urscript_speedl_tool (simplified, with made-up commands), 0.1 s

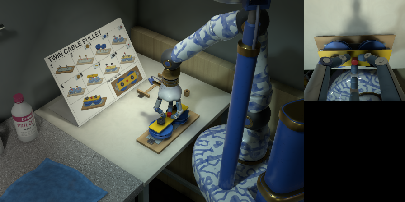R 66 1051 1223, -1 100 0, 94 1 34, 22, tips 0 -20 145, 16 10 145, -16 9 145. Base. Camera 1130, 0 63 78, 100 0 0

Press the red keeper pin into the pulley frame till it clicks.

speedl(in_tool([0.000, 0.000, 0.000, 0.00, 0.00, 0.00]), a=5)
rq_move(255)
set_thumb([0.000, -0.080, 0.038])
set_index([0.097, 0.054, 0.057])
set_middle([-0.103, 0.057, 0.057])
set_base([0.000, 0.000, 0.00])
